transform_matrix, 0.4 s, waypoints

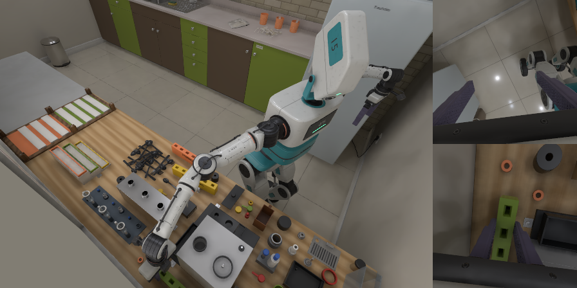R 167 -844 56, 3 -10 -99, -30 95 -10, 34. L 200 380 263, 0 0 -100, 0 -100 0, 128. Base. Camera 418 -813 1016, -52 42 -75, 60 80 4
right matrix: -0.954 -0.297 0.031 0.167 -0.299 0.949 -0.097 -0.844 -0.001 -0.102 -0.995 0.056; gripper: 0.034
left matrix: 1.000 0.002 0.000 0.200 0.002 -1.000 0.000 0.380 0.000 0.000 -1.000 0.263; gripper: 0.128
base: 0.000 0.000 0.000

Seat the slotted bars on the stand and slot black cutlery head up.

right matrix: -0.952 -0.305 0.034 0.155 -0.307 0.946 -0.108 -0.847 0.001 -0.113 -0.994 0.123; gripper: 0.025
left matrix: 1.000 0.002 0.000 0.199 0.002 -1.000 -0.001 0.380 0.000 0.001 -1.000 0.264
